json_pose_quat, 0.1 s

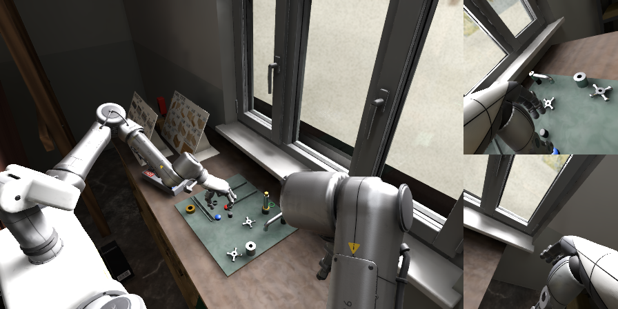R 455 -482 1224, 0 1 -100, 88 -48 0, 104, tips 9 -10 133, 25 112 135, 7 113 135, -11 113 131. L 584 55 895, -1 1 -100, -75 66 1, 49, tips 13 -18 134, 26 -83 136, 7 -83 136, -11 -43 71. Base. Camera 101 -566 1690, 55 61 -57, 71 -70 -5
{"right": {"position": [0.455, -0.482, 1.224], "rotation": [0.003, -0.859, -0.512, -0.002], "gripper": 0.104, "thumb": [0.009, -0.010, 0.133], "index": [0.025, 0.112, 0.135], "middle": [0.007, 0.113, 0.135], "ring": [-0.011, 0.113, 0.131]}, "left": {"position": [0.584, 0.055, 0.895], "rotation": [0.002, 0.412, -0.911, -0.004], "gripper": 0.049, "thumb": [0.013, -0.018, 0.134], "index": [0.026, -0.083, 0.136], "middle": [0.007, -0.083, 0.136], "ring": [-0.011, -0.043, 0.071]}, "base": [0.000, 0.000, 0.000]}

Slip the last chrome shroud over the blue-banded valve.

{"left": {"position": [0.584, 0.002, 0.888], "rotation": [0.003, 0.368, -0.930, -0.001], "thumb": [0.014, -0.018, 0.134], "ring": [-0.011, -0.044, 0.071]}}
